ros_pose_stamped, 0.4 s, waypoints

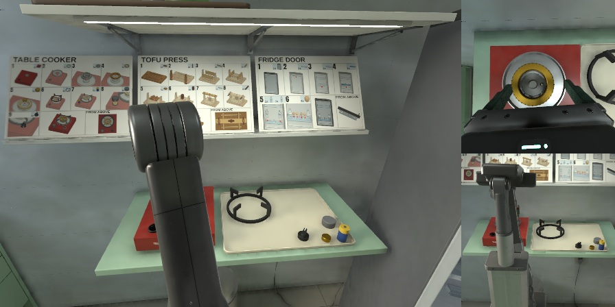R 664 120 144, 39 3 -92, 8 -100 0, 110. Base. Head -5 24. Camera -76 -7 619, 91 -8 -41, -9 -100 0
pose: {position: {x: 0.6636, y: 0.1205, z: 0.1442}, orientation: {x: -0.979, y: -0.040, z: -0.199, w: 0.008}}
gripper: {position: 0.1100}
base: {forward: 0.0000, left: 0.0000, turn_left: 0.000}
head: {pan: -0.086, tilt: 0.418}

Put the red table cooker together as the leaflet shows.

pose: {position: {x: 0.6247, y: 0.0127, z: 0.1597}, orientation: {x: -0.979, y: 0.009, z: -0.205, w: -0.001}}
gripper: {position: 0.0706}
